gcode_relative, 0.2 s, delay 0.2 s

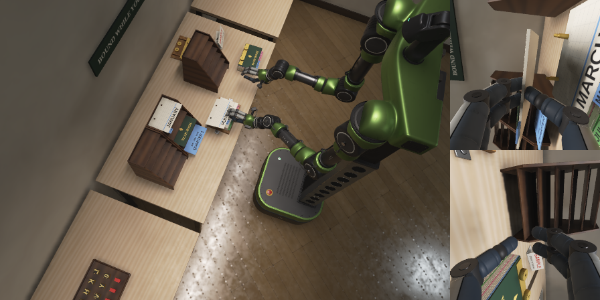R 554 -263 109, 90 -3 -42, 42 -1 91, 18, tips 0 -18 145, 12 17 147, -12 17 146. L 559 7 122, 100 -3 -5, -5 0 -100, 0, tips 0 7 144, 12 -8 146, -12 -8 146. Base. Camera 434 808 1723, 5 -35 -94, -94 -32 7

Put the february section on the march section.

T2 G91 G1 X-0.4 Y-2.6 Z-0.6
